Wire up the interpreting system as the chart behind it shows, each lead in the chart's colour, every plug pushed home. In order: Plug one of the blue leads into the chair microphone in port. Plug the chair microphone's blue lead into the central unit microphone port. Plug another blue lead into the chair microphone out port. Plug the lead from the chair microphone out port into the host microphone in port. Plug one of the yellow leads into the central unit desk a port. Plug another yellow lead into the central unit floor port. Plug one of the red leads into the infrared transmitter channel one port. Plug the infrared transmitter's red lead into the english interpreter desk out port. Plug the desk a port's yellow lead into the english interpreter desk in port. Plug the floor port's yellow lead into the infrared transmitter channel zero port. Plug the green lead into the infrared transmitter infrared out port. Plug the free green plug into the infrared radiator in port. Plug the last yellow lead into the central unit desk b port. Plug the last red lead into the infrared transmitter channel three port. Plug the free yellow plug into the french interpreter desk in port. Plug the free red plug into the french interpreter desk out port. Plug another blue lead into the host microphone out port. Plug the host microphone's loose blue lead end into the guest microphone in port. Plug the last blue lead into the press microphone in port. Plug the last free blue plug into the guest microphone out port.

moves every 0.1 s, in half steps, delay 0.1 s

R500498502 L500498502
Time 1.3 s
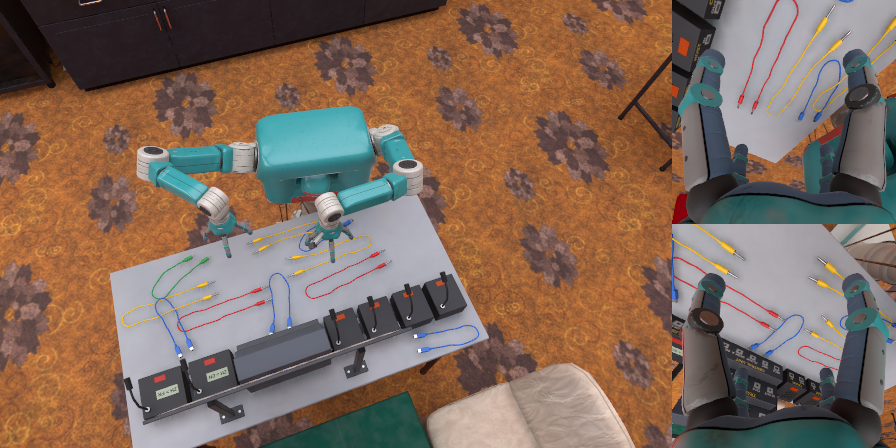C562 R419845417500600499599500516126t500427623i572500623m500572623r428500623e362806461 L502845414499600500401499484126t500573623i573500623m500427623r427500623e564806450

E510492
E532475
E554457
E562451
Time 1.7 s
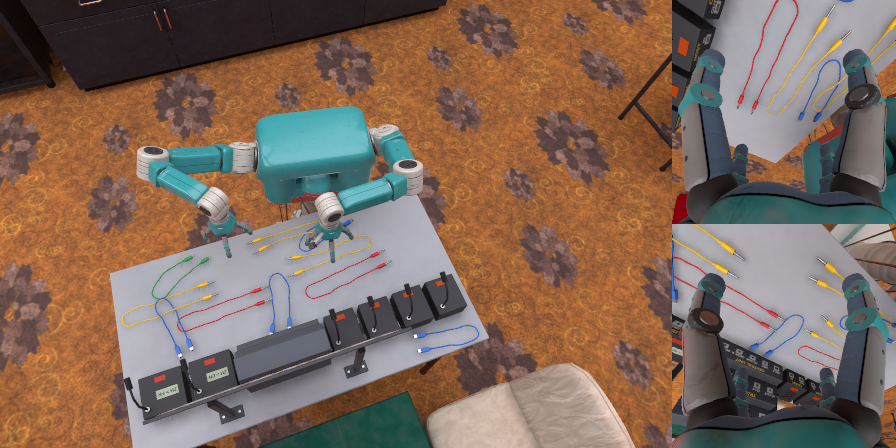C562 R419845417500600499599500516126t500427623i572500623m500572623r428500623e362806461 L502845414499600500401499484126t500573623i573500623m500427623r427500623e564806450

E548462
hold
hold
hold
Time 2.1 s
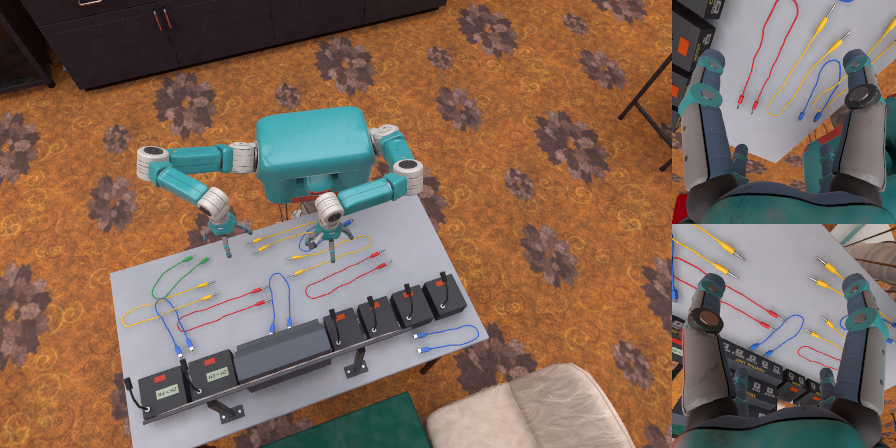C562 R419845417500600499599500516126t500427623i572500623m500572623r428500623e362806461 L502845414499600500401499484126t500573623i573500623m500427623r427500623e564806450

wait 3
Rt500503500i499500499m500499499r501500499
Rt500504500i494500501m500494501r506500501
Rt500519505i484500504m500484504r516500504
Rt500521505i484500504m500484504r516500504
Rt500520504i484500503m500484503r516500503
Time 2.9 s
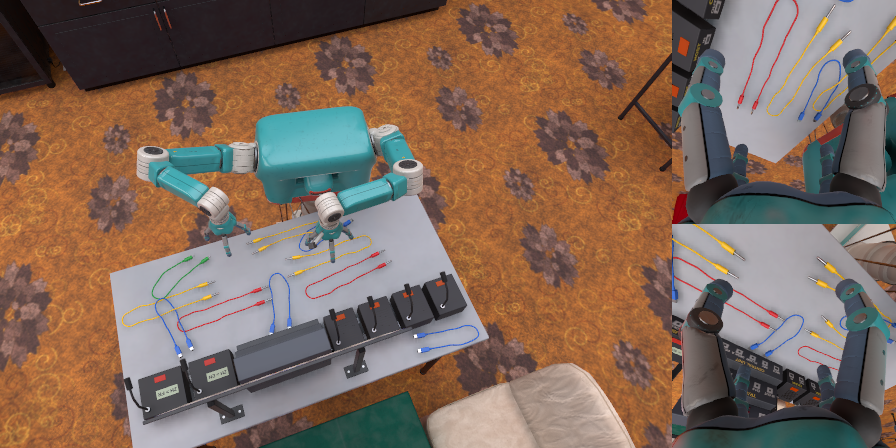C562 R419845417500600499599500516112t500438626i564500625m500564625r436500625e362806461 L502845414499600500401499484126t500573623i573500623m500427623r427500623e564806450

Rt500512501i484500502m500484502r516500502
Rt500507500i484500501m500484501r516500501
Rt500506499i484500500m500484500r516500500
Rt500506498i484500499m500484499r516500499
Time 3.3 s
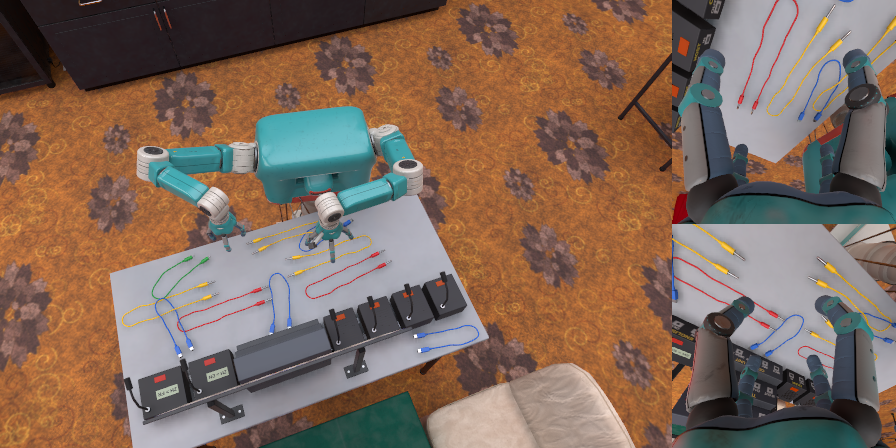C562 R419845417500600499599500516077t500455628i545500628m500545628r455500628e362806461 L502845414499600500401499484126t500573623i573500623m500427623r427500623e564806450

Rt500508497i484500498m500484498r516500498
Rt500509496i484500497m500484497r516500497
Rt500508496i485500496m500485496r515500496
Rt500505498i489500497m500485495r511500497
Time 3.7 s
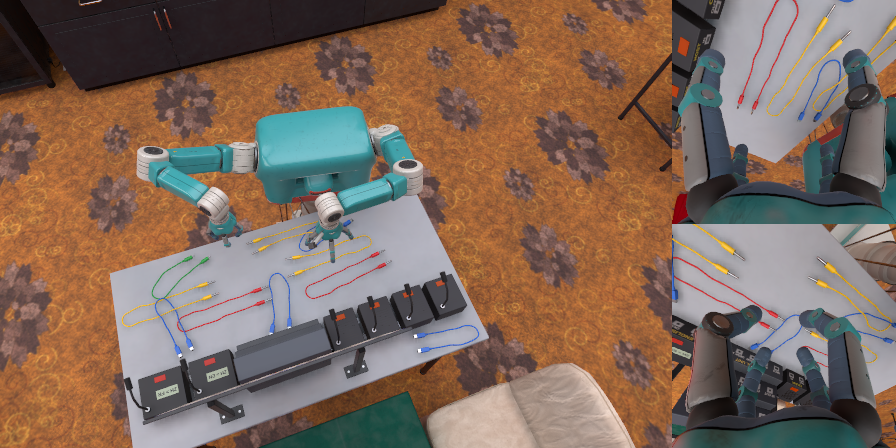C562 R419845417500600499599500516049t500465625i527500626m500527626r473500626e362806461 L502845414499600500401499484126t500573623i573500623m500427623r427500623e564806450

Rm500485494
R500496502t500501500m500486493
R499494504m500487493
Rm500487492
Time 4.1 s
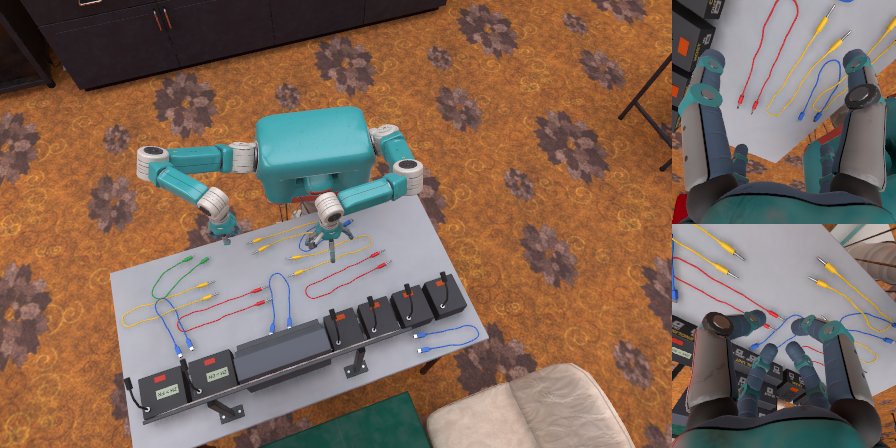C562 R419845417500600499599500516028t500468623i519500623m500510619r481500623e362806461 L502845414499600500401499484126t500573623i573500623m500427623r427500623e564806450

Rm500488491
Rm500488491
Rm500489490
Rm500490490 Lt500499500i497500500m500503500r503500500
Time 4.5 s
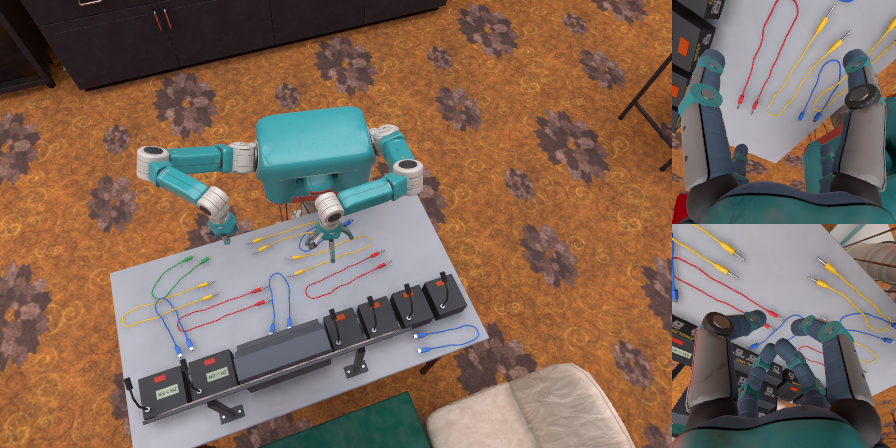C562 R419845417500600499599500516014t500468623i518500623m500496609r482500623e362806461 L502845414499600500401499484126t500573623i573500623m500427623r427500623e564806450

Rm500491489 Lt500483505i484500505m500516505r516500505
Rm500491489 Lt500481506i484500505m500516505r516500505
Rm500493489 Lt500482505i484500504m500516504r516500504
Rm500495491 Lt500489501i484500502m500516502r516500502
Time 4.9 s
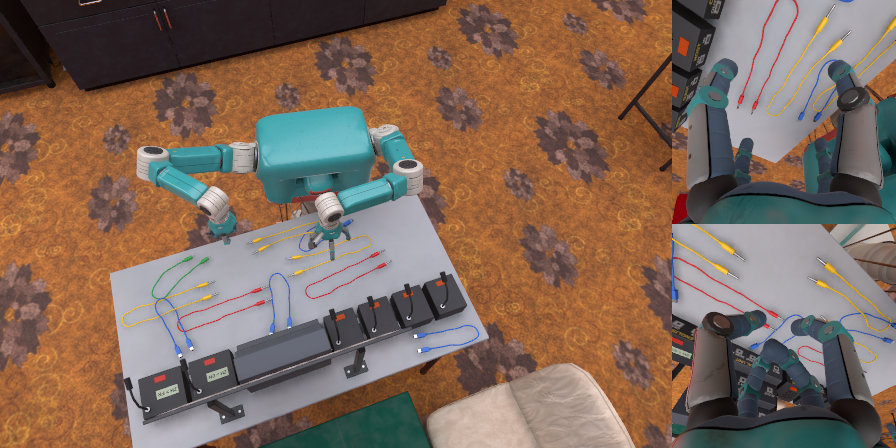C562 R419845417500600499599500516003t500468623i518500623m500485597r482500623e362806461 L502845414499600500401499484105t500558628i560500627m500440627r440500627e564806450

Rm500497493 Li483500502m500517502r517500502
Rm500499494 Lt500495500i484500501m500516501r516500501
Rm500500495 Lt500493499i484500499m500516499r516500499
Rm500500495 Lt500492499i484500499m500516499r516500499
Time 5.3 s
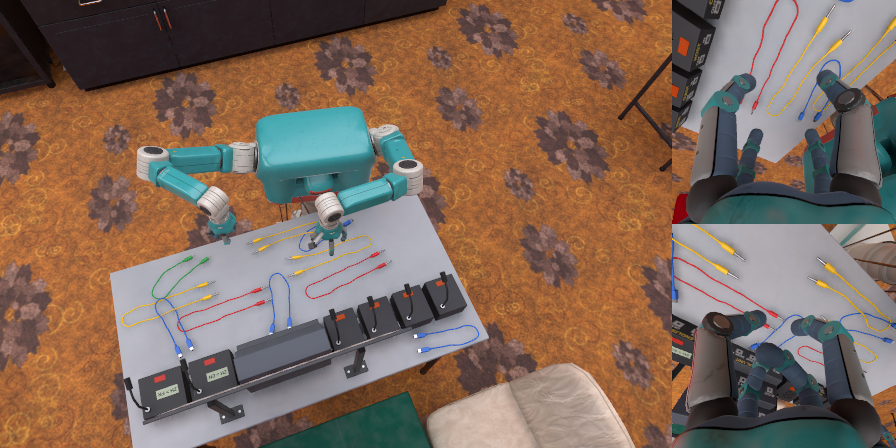C562 R419845417500600499599500516000t500468623i518500623m500482588r482500623e362806461 L502845414499600500401499484077t500549629i542500629m500458629r458500629e564806450

Rm500500495 Lt500491498i484500498m500516498r516500498
Rm500501495 Lt500491497i486500497m500516497r514500497
Rm500501495 Lt500491496m500516496
Lt500493497i494500497m500515495r506500497
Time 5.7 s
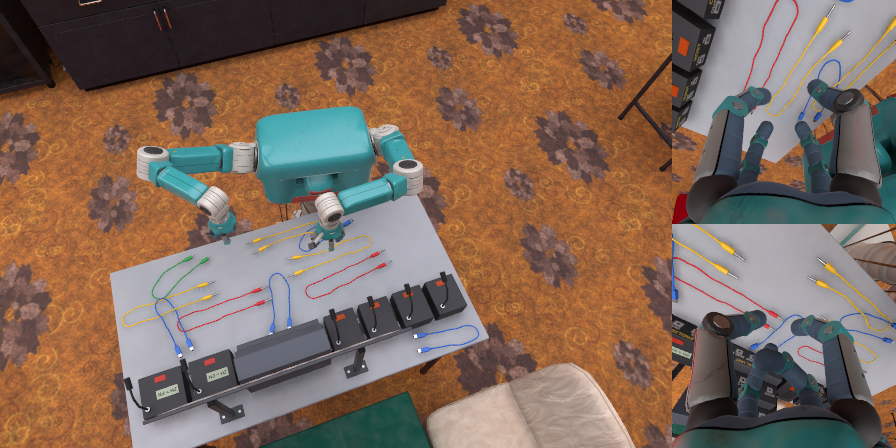C562 R419845417500600499599500516000t500468623i518500623m500482582r482500623e362806461 L502845414499600500401499484048t500537626i525500627m500476627r475500627e564806450

Lt500496498i495500497m500515494r505500497
Rm500500499 L500496502m500514493
L499494504m500514493
Lm500513492
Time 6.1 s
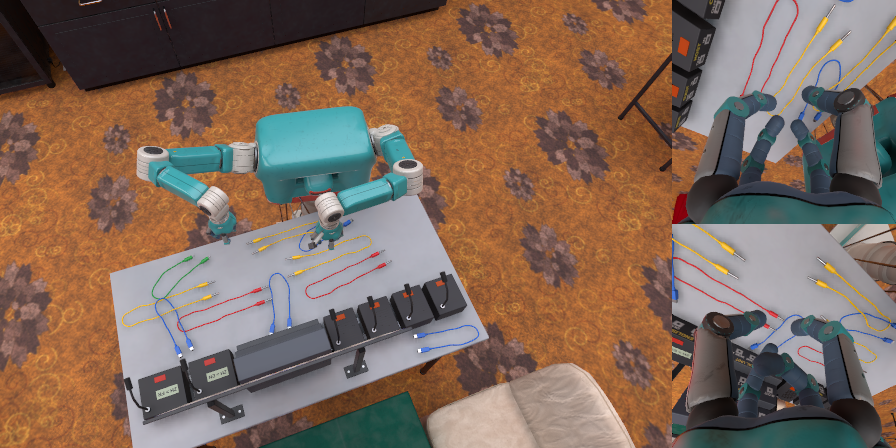C562 R419845417500600499599500516001t500468623i518500623m500483579r482500623e362806461 L502845414499600500401499484025t500532623i519500623m500493620r481500623e564806450

Lm500512491
Lm500512490
Lm500511490
L500496502m500510489
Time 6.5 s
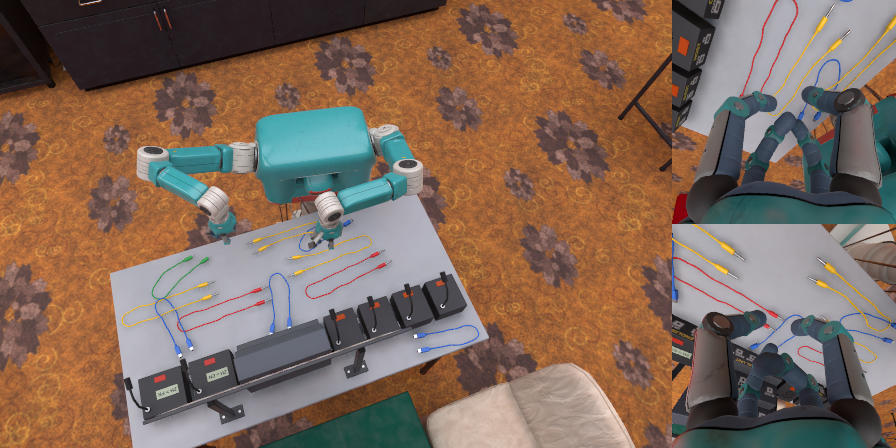C562 R419845417500600499599500516001t500468623i518500623m500483579r482500623e362806461 L502845414499600500401499484011t500532623i519500623m500507610r481500623e564806450

R500488502e497502493 L500488502m500508490e500498498
R500474502e496498487 L500474502m500506492e501490496
R500460502e494488485 L500460502m500504493e499478496
R500448502e496480485 L499448504m500502494e496468497
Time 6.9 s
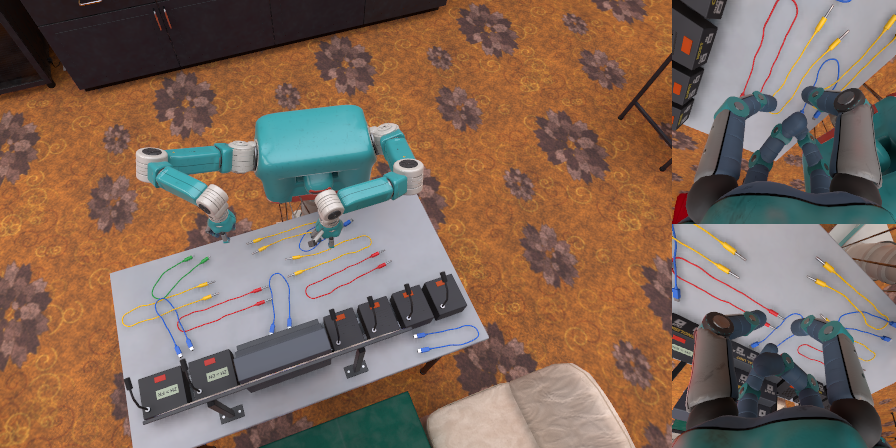C562 R419841417500600499599500516001t500468623i518500623m500483579r482500623e362806459 L502841414499600500401499484002t500532623i519500623m500517599r481500623e564805450

R500446502e498474488 L500446502m500501495e496464499
R500450502e500472490 L500450502m500501495e496466499
R500460502e499472492 L500460502m500500495e498468498
R500460502e499472494 L500460502m500500495e500468498
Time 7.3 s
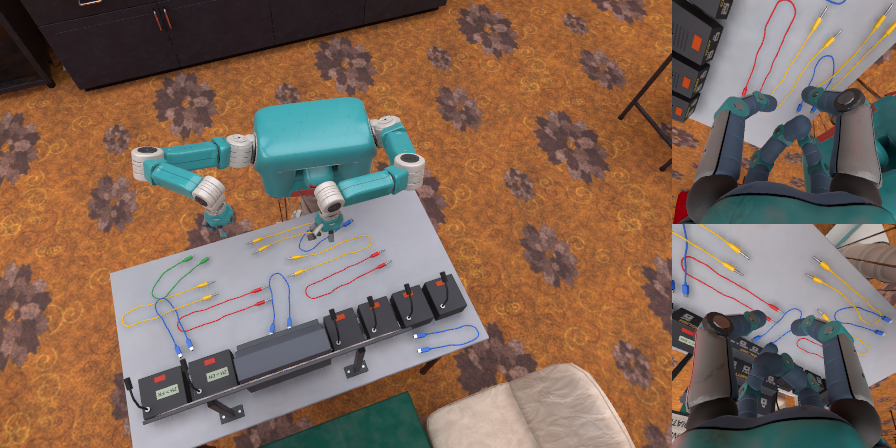C562 R419831417500600499599500516001t500468623i518500623m500483579r482500623e362801457 L501830415499600500401499484000t500531623i519500623m500518593r481500623e563797450

R500458502e499472492 L500458502m500500495e498466498
R500458502e500474490 L500458502m500500495e498466498
R500460502e500476490 L500460500m500500495e498466498
R500466500e498478489 L500466500m500500495e501470496
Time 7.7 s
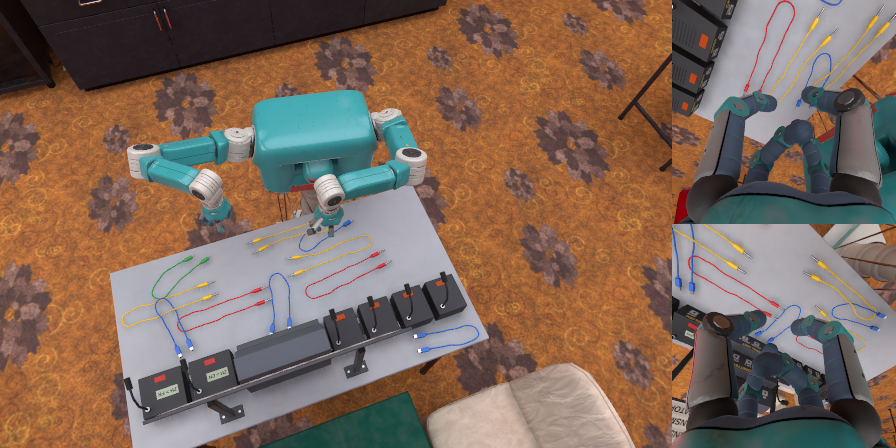C562 R419822417500600499599500516001t500468623i518500623m500483579r482500623e362795455 L502822415499600500401499484000t500531623i519500623m500518586r481500623e563790449

R500478500e498488489 L500478502m500499495e503482494
Re499500492 L500492502m500499495
hold
hold
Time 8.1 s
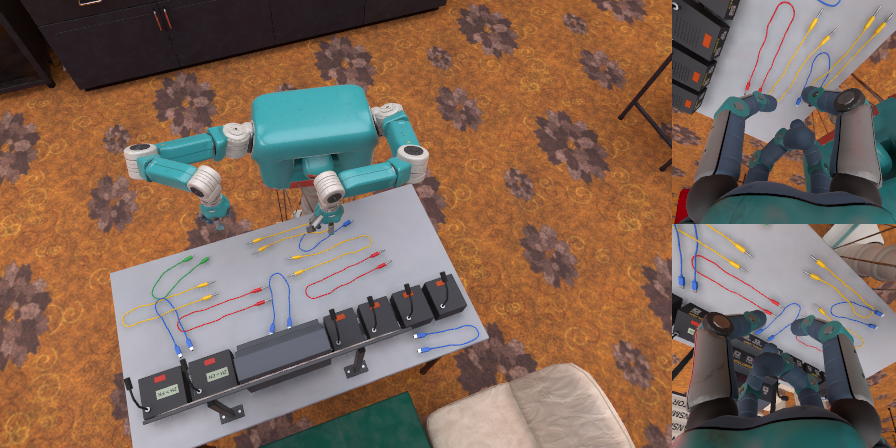C562 R419819417500600500599500516001t500468623i518500623m500483579r482500623e361792453 L502819414499600500401499484001t500531623i519500623m500518580r481500623e563786448

hold
hold
R486516498
R473532493500496500500
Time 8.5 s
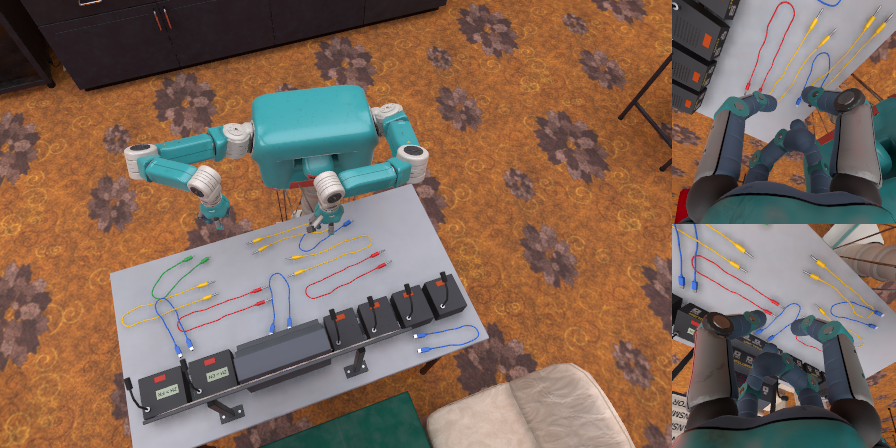C562 R419819417500600499599500516001t500468623i518500623m500483579r482500623e361792453 L502819414499600500401499484001t500531623i519500623m500517579r481500623e563786448

R471532493499478504500
R476524496496456510500
R486516498494440513500
R492510499494432513500
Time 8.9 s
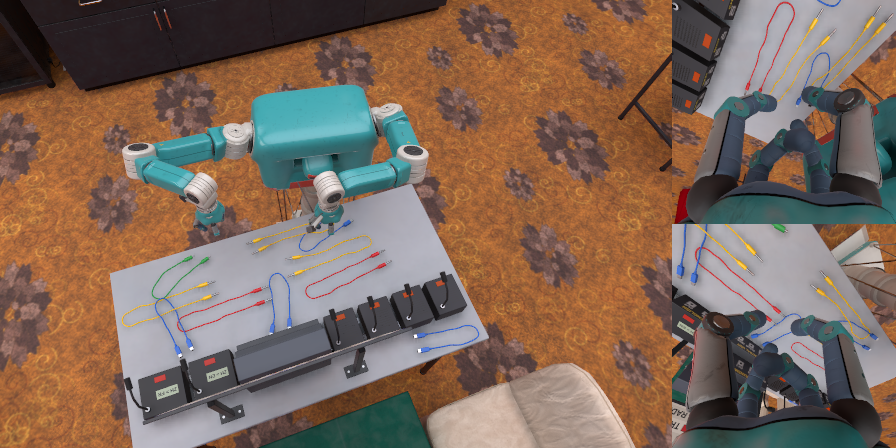C562 R413826415496600498593505538001t500468623i518500623m500483579r482500623e358795455 L502819414499600500401499484001t500531623i519500623m500517579r481500623e563786448

R492510501492430513500
R490508500490430511500
R490508500488428508500
R492508501487428508500
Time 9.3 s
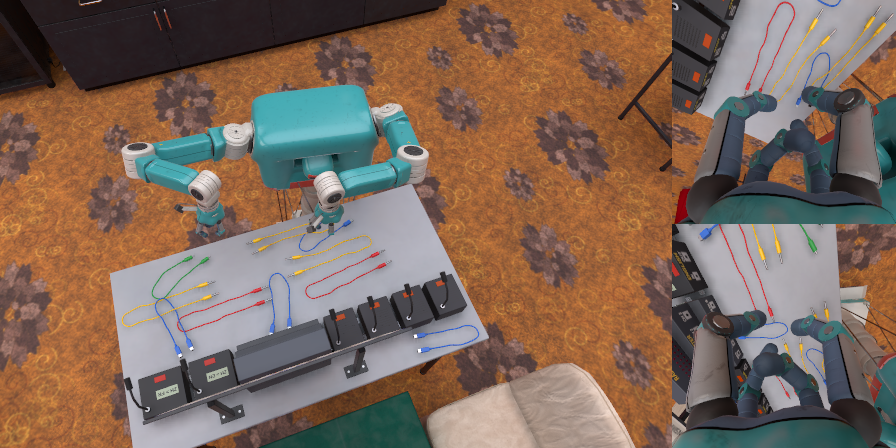C562 R411829414491599487560516578001t500468623i518500623m500483579r482500623e357796457 L502819414499600500401499484001t500531623i519500623m500517579r481500623e563786448

R491508503485428506500
R490508500485428504500
R490508500485430504500
R490508500484430501500
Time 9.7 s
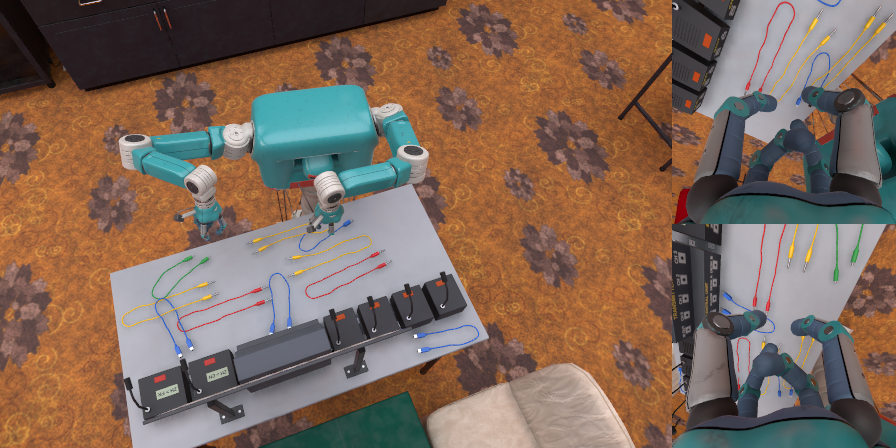C562 R409831414497596473511527595001t500468623i518500623m500483579r482500623e352797465 L502819414499600500401499484001t500531623i519500623m500517579r481500623e563786448

R490508500484428497500
R488510500485428495500
R484514499487436496500
R480520497489446494500
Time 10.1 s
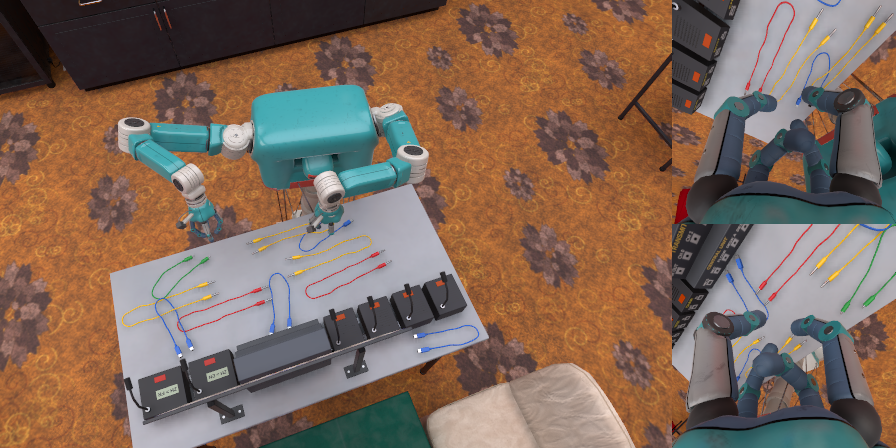C562 R407834413515592465464539585001t500468623i518500623m500483579r482500623e348796480 L502819414499600500401499484001t500531623i519500623m500517579r481500623e563786448

R473530491494468497500
R469534491498488500500
R481522495
R494506501
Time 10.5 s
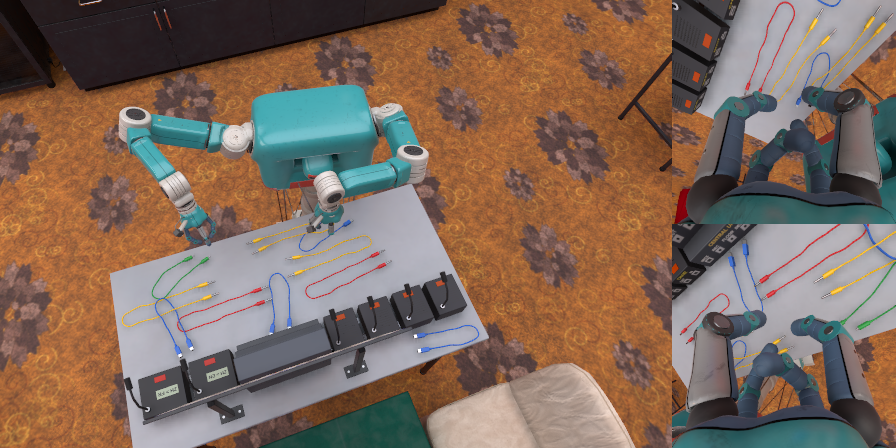C562 R401840411524591465448542575001t500468623i518500623m500483579r482500623e347795489 L501819414499600500401499484001t500531623i519500623m500517579r481500623e563786448

R500498502
hold
L504498503
L525504510e529490509
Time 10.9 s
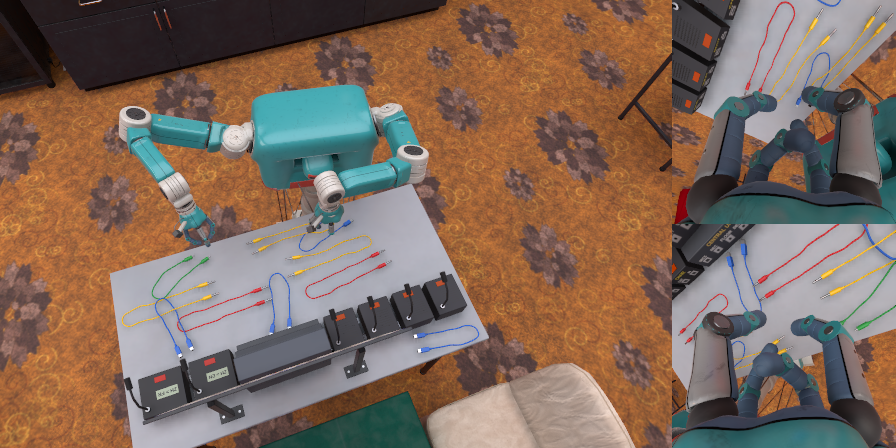C562 R401841411524591465448542575001t500468623i518500623m500483579r482500623e347795489 L502819414499600500401499484001t500531623i519500623m500517579r481500623e563786448

L552510519e560488516
L581514528499492504500
L600518533499482508500
L614522535496466512500
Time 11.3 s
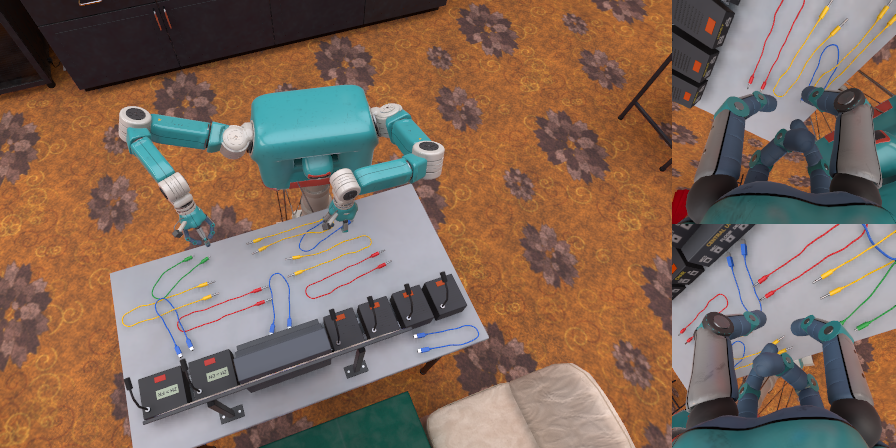C562 R401841411524591465448542575001t500468623i518500623m500483579r482500623e347795489 L515822418497600499402497480001t500532623i519500623m500517579r481500623e575785451

R500498502 L619524538495454515500
L621524540493450517500
L621524542491448517500
L621524540489448516500
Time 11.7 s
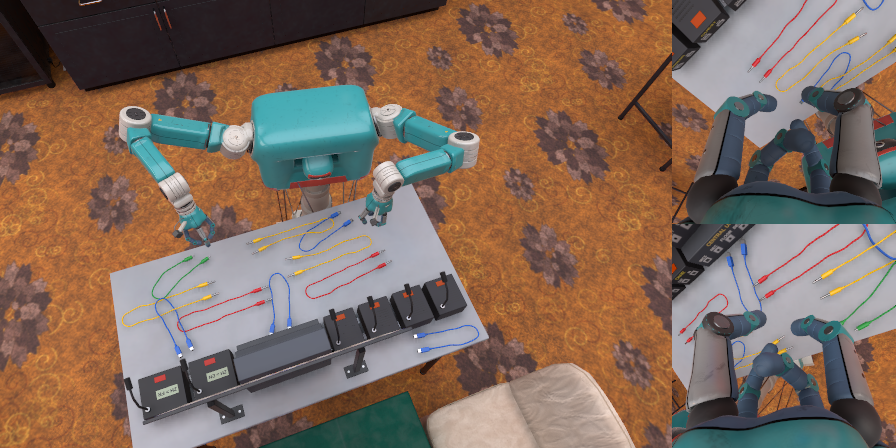C562 R401841411524591465448542575001t500468623i518500623m500483579r482500623e347795489 L540827426487599492415485449001t500532623i519500623m500517579r481500623e604790465

L619524540487448516500
L619524540486448514500
L619524540484448512500
L619524542484446510500
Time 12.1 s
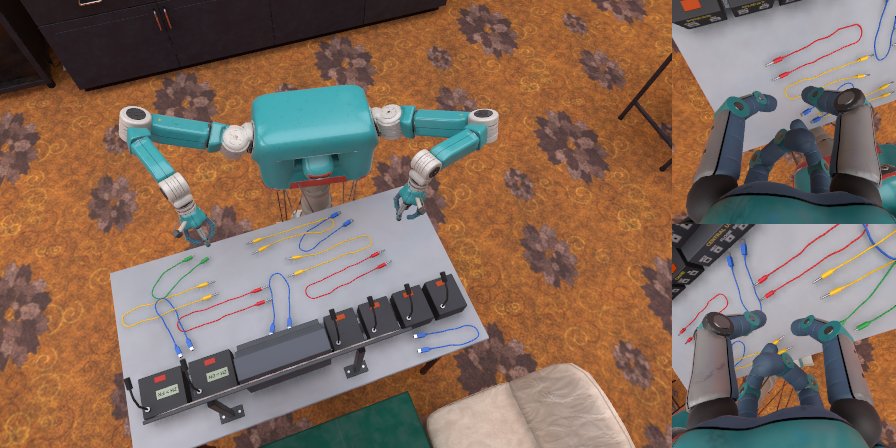C562 R401841411524591465448542575001t500468623i518500623m500483579r482500623e347795489 L566833434482595475444469423001t500532623i519500623m500517579r481500623e626795493

L619522542485450508500
L615522537487462504500
L606520534491476503500
L586518529496488501500
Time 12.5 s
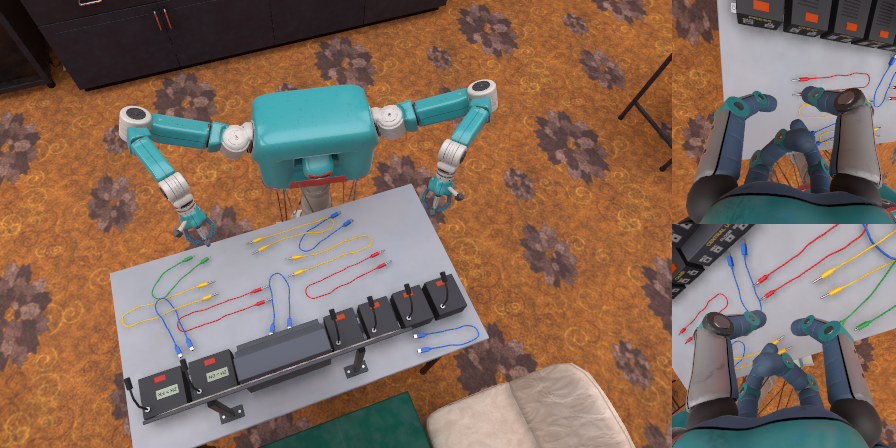C562 R401841412524591465448542575001t500468623i518500623m500483579r482500623e347795489 L592838442487591460473458413001t500532623i519500623m500517579r481500623e630797525

L565512521
L537504510
L512500504
hold
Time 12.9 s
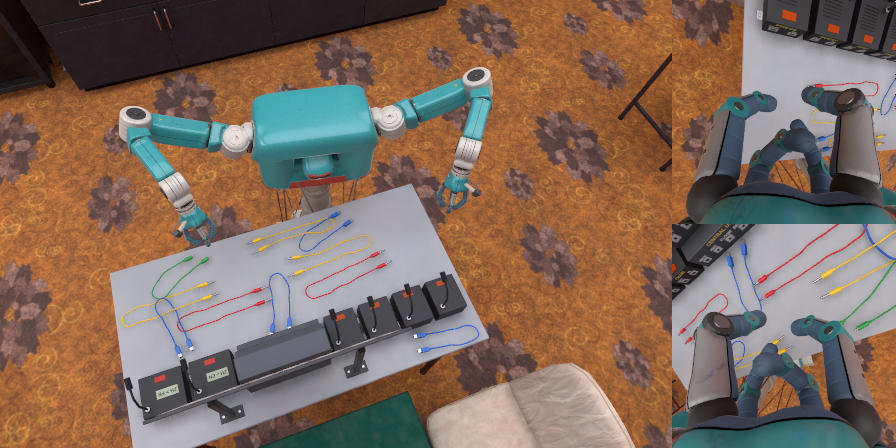C562 R401841412524591465448542575001t500468623i518500623m500483579r482500623e347795489 L603841445488590459476457413001t500532623i519500623m500517579r481500623e628796537

hold
Rt500509500i493500500r507500500
Rt500509503
Rt500518497
Rt500524488
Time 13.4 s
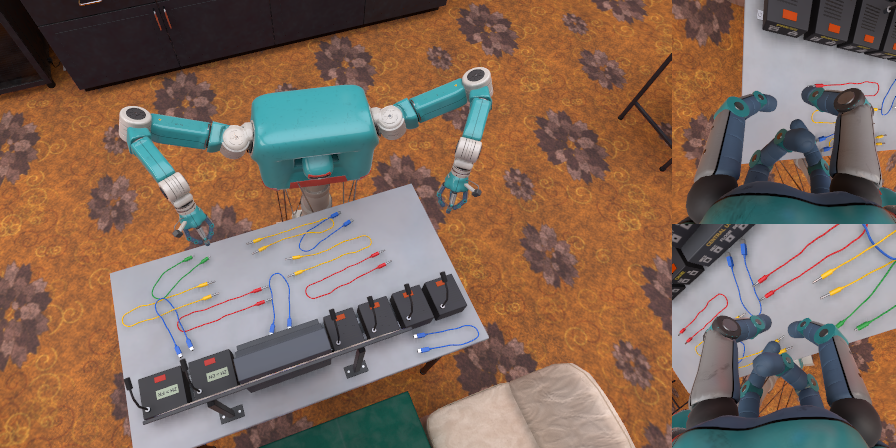C562 R401841412524591465448542575000t500476625i514500624m500483579r486500624e347795489 L603841445488590459476457413001t500532623i519500623m500517579r481500623e628796537

Rt500526483
Rt500522484
Rt500517486
Rt500514488
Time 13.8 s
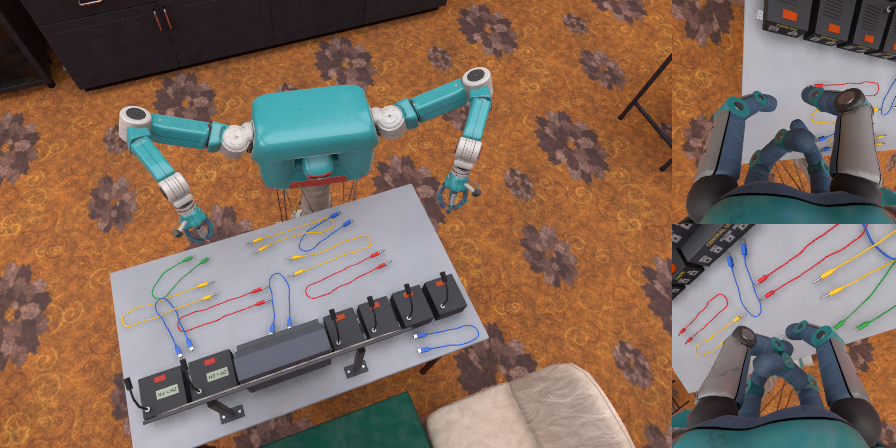C562 R401841412524591465448542575000t500504608i512500623m500483579r488500623e347795489 L603841445489590459476457413001t500532623i519500623m500517579r481500623e628796537

Rt500513488
Rt500513484
Rt500512482
Rt500510486
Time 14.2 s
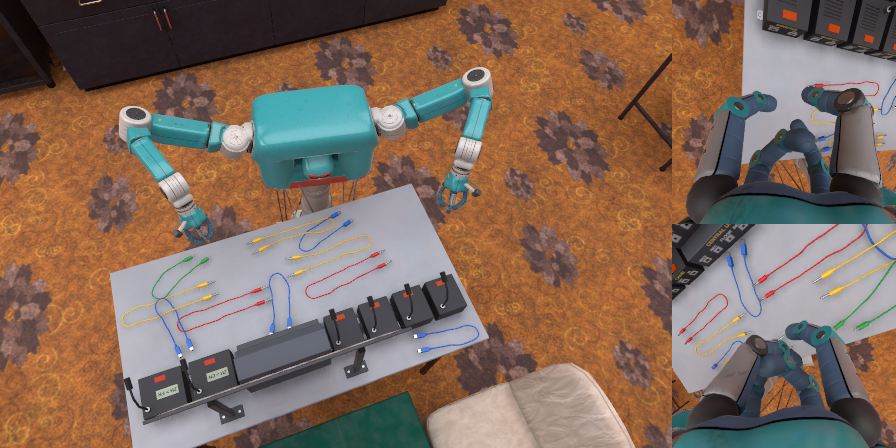C562 R401841412524591465448542575000t500513601i512500623m500485579r488500623e347795489 L603841445488590459476457413001t500532623i519500623m500517579r481500623e628796537

Rt500510486 Lt500491500i493500500r507500500
Lt500491503
Rt500509487 Lt500482496
Lt500475488
Lt500474483
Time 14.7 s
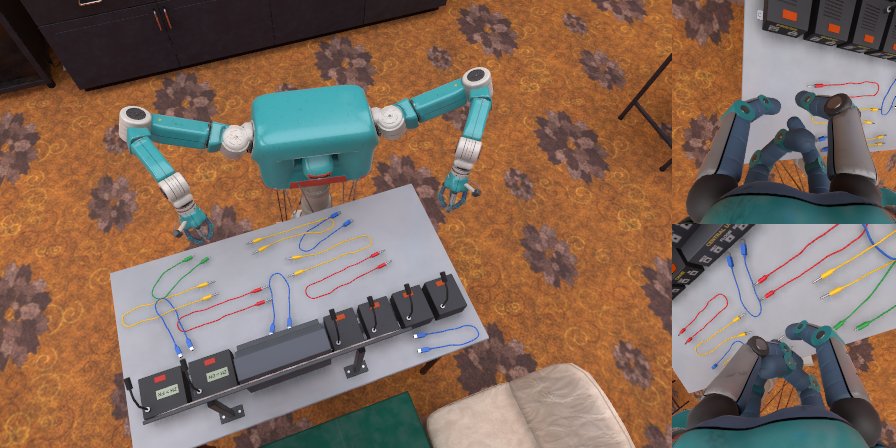C562 R401841411524591465448542575000t500514600i512500623m500485579r488500623e347795489 L603841445488590459476457413000t500522624i513500623m500517579r487500623e628796537

Lt500478484
Rt500509486 Lt500483486
Rt500509485 Lt500486488
Lt500487488
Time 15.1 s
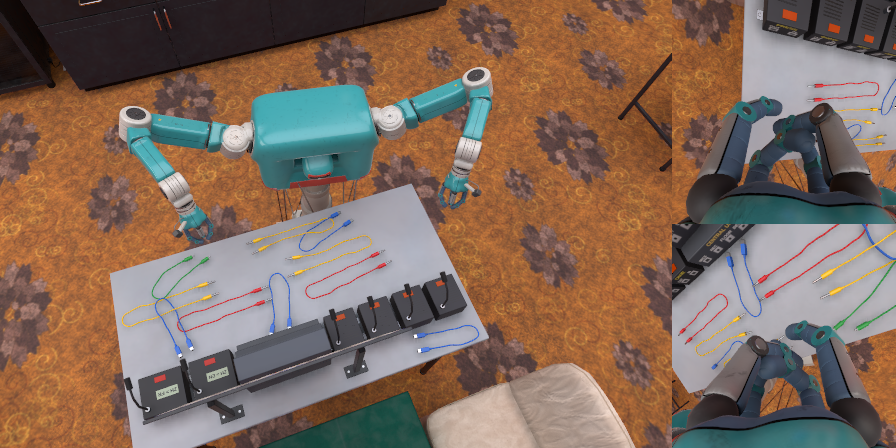C562 R401841411524591465448542575000t500514601i512500623m500485578r488500623e347795489 L603841445488590459476457413000t500494607i512500623m500517579r488500623e628796537

Rt500509484 Lt500487483
Lt500488481
Rt500509486 Lt500490486
Lt500490486
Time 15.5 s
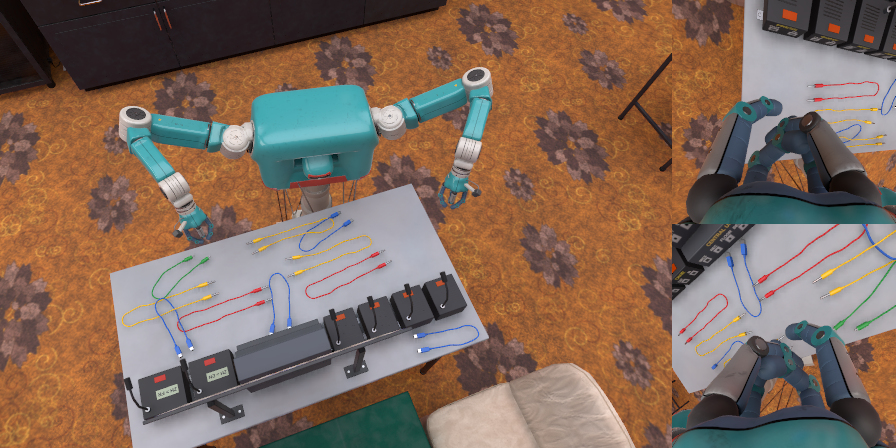C562 R401841411524591465448542575000t500514599i512500623m500485578r488500623e347795489 L603841445488590459476457413000t500486600i512500623m500515579r488500623e628796537

L501496496
L510490477496500501500t500491487
L520480455491500503500
L528472430485500504500
L535466413477500504500
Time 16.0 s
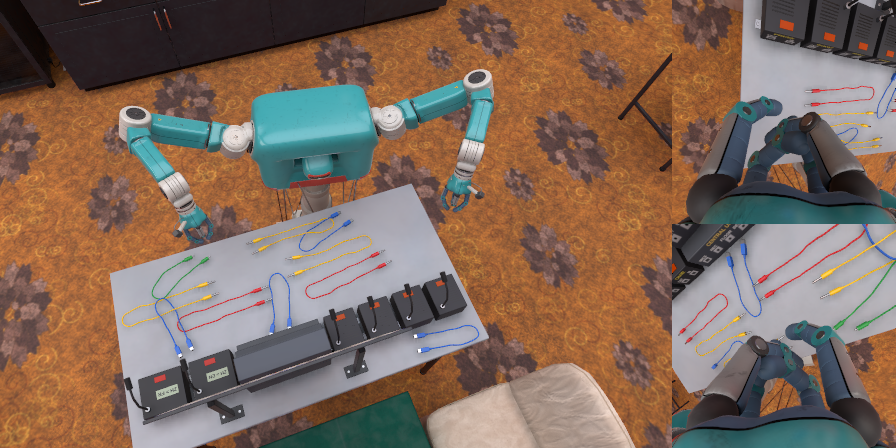C562 R401841412524591465448542575000t500514600i512500623m500485578r488500623e347795489 L605839440488589456476454414000t500486600i512500623m500515579r488500623e629796534

L537466409475500506500t500491486
L534466416477498506500t500491485
L527472434483498505500
L520480455489500502500t500491484
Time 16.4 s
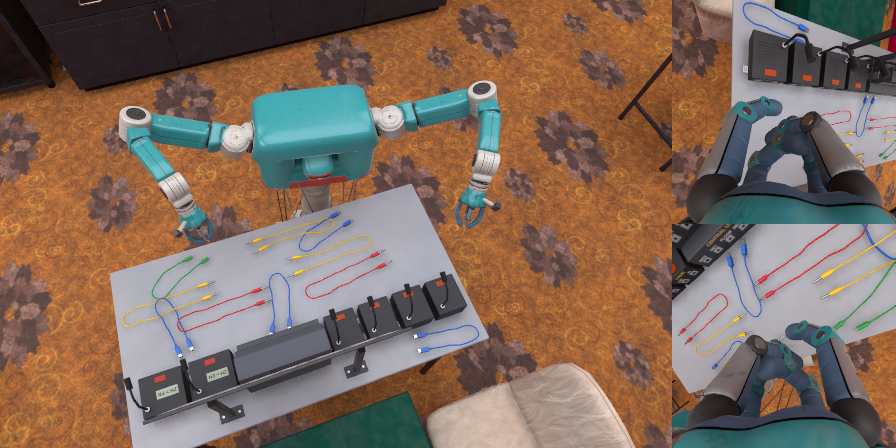C562 R401841411524591465448542575000t500514600i512500623m500485578r488500623e347795489 L613832421484580442479440423000t500486601i512500623m500515578r488500623e631798523

L510490477
Lt500491486
L500496502
hold
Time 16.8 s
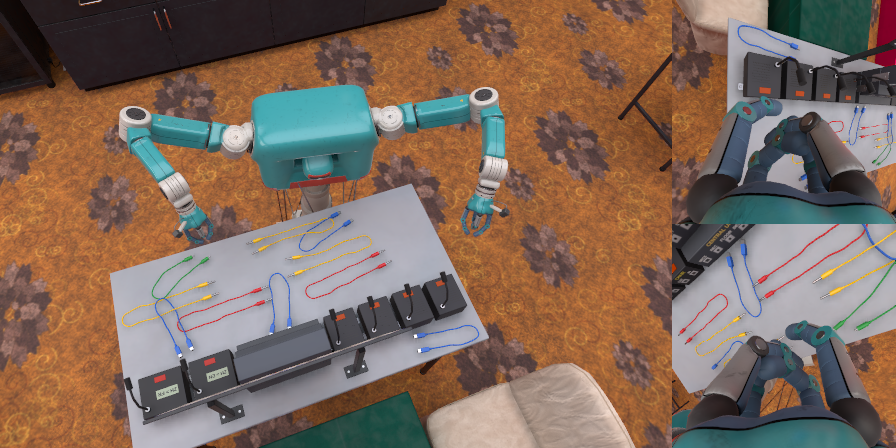C562 R401841411524591465448542575000t500514599i512500623m500485578r488500623e347795489 L615830414483577439480436426000t500486599i512500623m500515578r488500623e631799519

R502500498 L499498504
R518512491 L492508523
R534526481 L483520544
R551540474498504500500 L473530566513500496500
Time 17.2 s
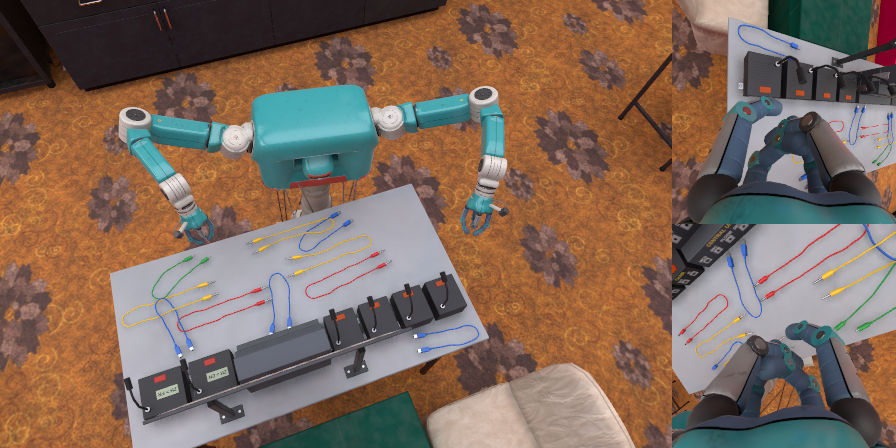C562 R403842410524591465448542575000t500514600i512500623m500485578r488500623e347795487 L615830416483577438480436426000t500486600i512500623m500515578r488500623e631799521

R564552466498508498500 L466536584526500492500
R576560458498516498500e519536398 L463538587532500491500
R581566455496524499500 L464538585532500493500
R583564455494526499500 L470534572521500495500
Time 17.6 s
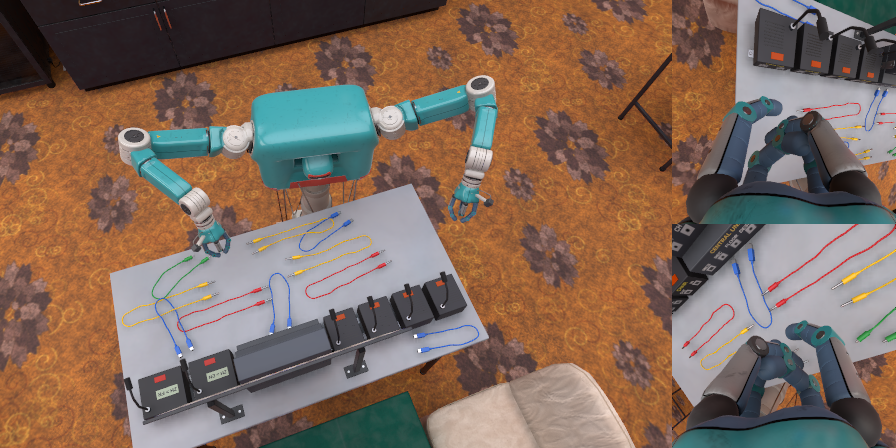C562 R416853403522590463454543578000t500514599i512500623m500485578r489500623e349802469 L608838433487586451477449417000t500486600i512500623m500515578r488500623e630797530

R582566457496528497500 L479526555e492500537
R580566457494530497500 L487512532
R583566455494528499500
R583566455494528499500
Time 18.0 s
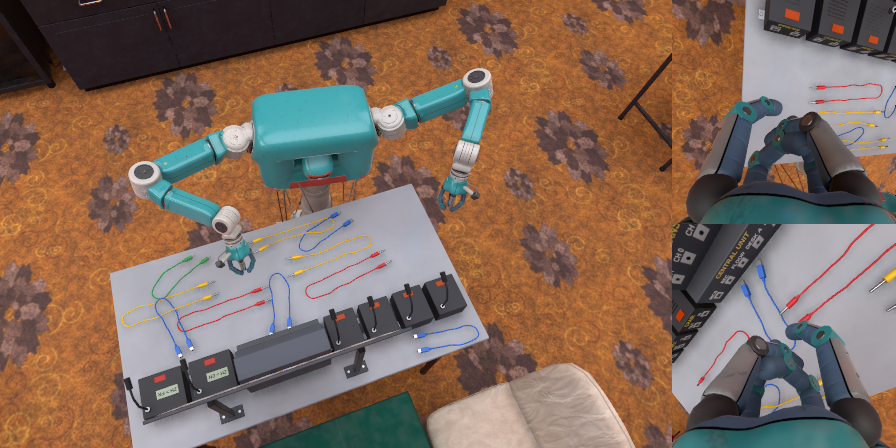C562 R434868393515589457471546584000t500515599i512500623m500485578r489500623e360813446 L603844445489590458476457413000t500486599i512500623m500515578r488500623e628797537

R580568457496528499500e588556423
R576574460496526499500
R573576462494524499500
R562574468496518499500
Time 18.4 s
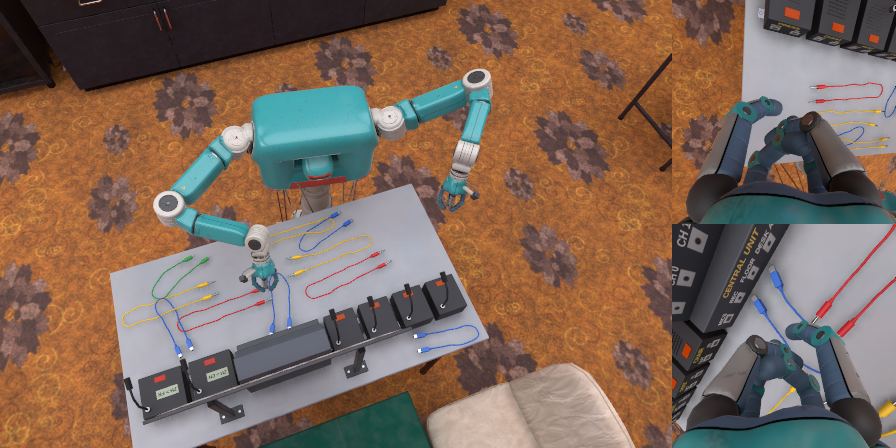C562 R451884383506587452488548587000t500514600i511500623m500485577r489500623e379826429 L603845445489591459476458413000t500486600i512500623m500515578r488500623e628797537

R547568475
R533554483498502500500
R522538489
R511518496
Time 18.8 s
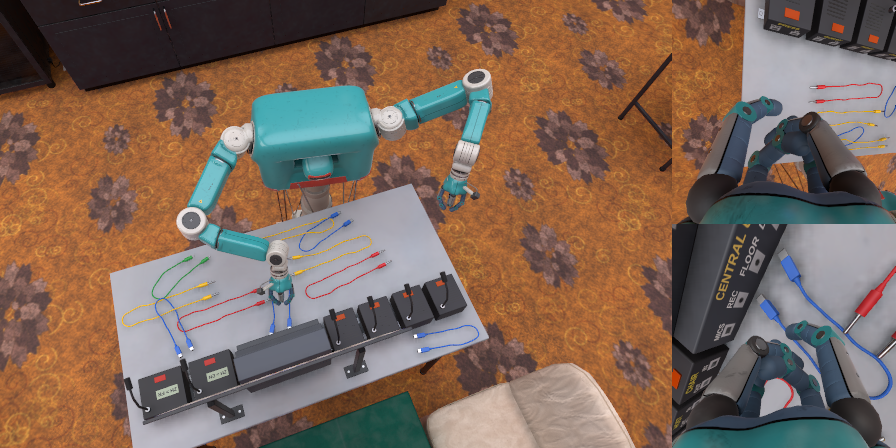C562 R462899377502587450495550586000t500514599i511500623m500485578r489500623e393838423 L603844445489590459476457413000t500486599i512500623m500515578r488500623e628797537

hold
R500498502 L500498502
hold
R500500500
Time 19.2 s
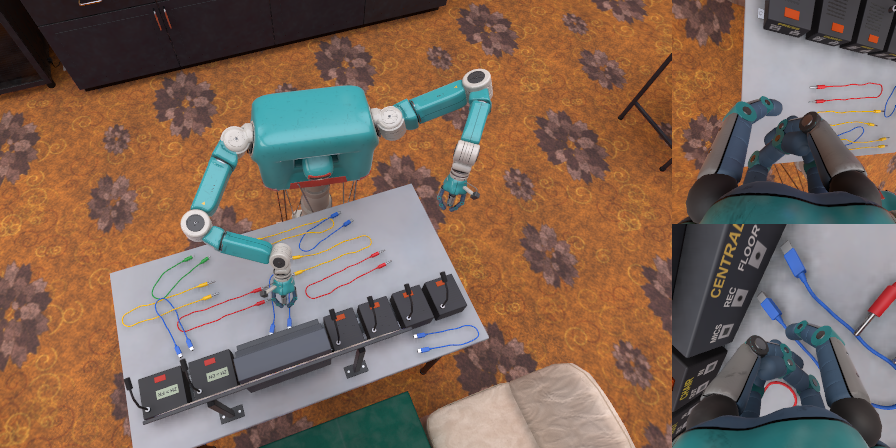C562 R464902376502586450496550586000t500514600i511500623m500485577r489500623e394840423 L603844445489590459476457413000t500485599i512500623m500515578r488500623e628797537

R506514489
R512530480
R516540476502500498500
R514544478
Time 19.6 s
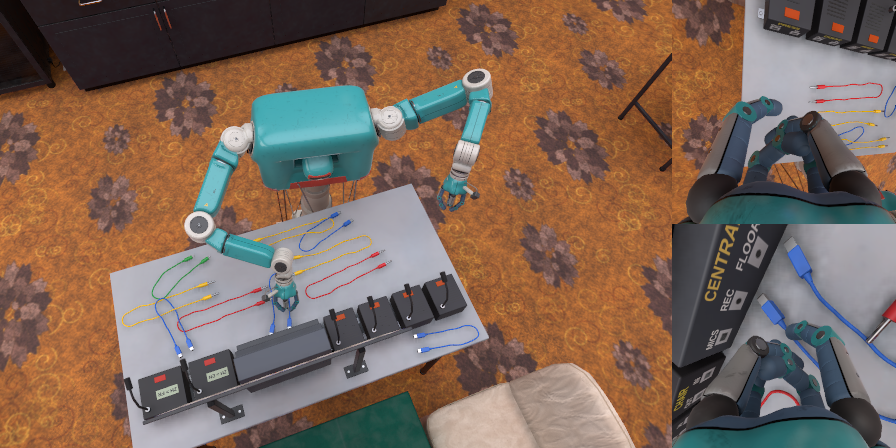C562 R465907373502587450496550586000t500514599i511500623m500485578r489500623e397842423 L603845445489590459476457413000t500486599i512500623m500515578r488500623e628797537

R509538485
R503530496e514512502
R500516500
hold
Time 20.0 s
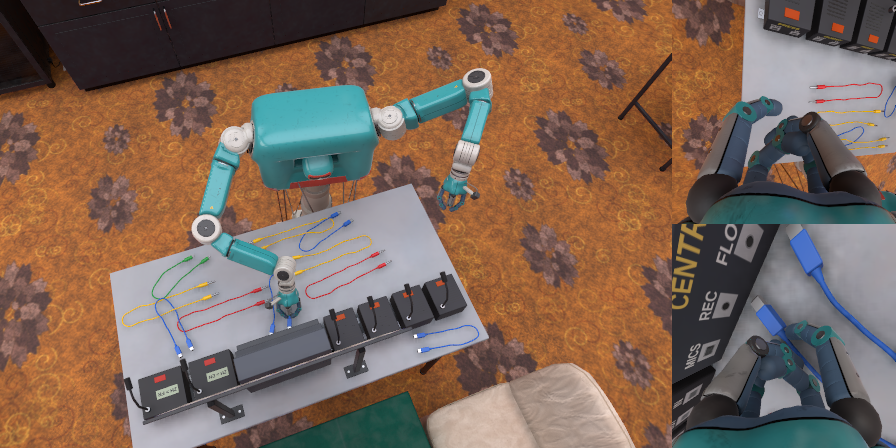C562 R467915370503587451496549587000t500515599i511500623m500485578r489500623e401846423 L603844445489590459476457413000t500485599i512500623m500515578r488500623e628797537

R500498502
Ri501500500
Ri491500497r509500497
Ri486500492r514500492
hold
